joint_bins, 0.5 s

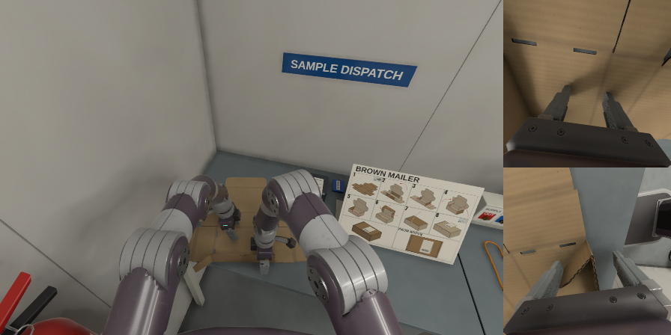R joints -24 60 17 87 -1 16 -67, 430 -22 30, 0 -1 -100, -100 -3 0, 92. L joints -5 70 22 53 22 36 -104, 547 93 17, 0 -23 -97, 100 -1 0, 60. Torso joints 777. Base. Camera 21 3 877, 72 3 -69, 4 -100 0

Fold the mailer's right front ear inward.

132 137 120 112 128 144 123 251 128 128 128 128 128 128 128 163 128 128 128 128
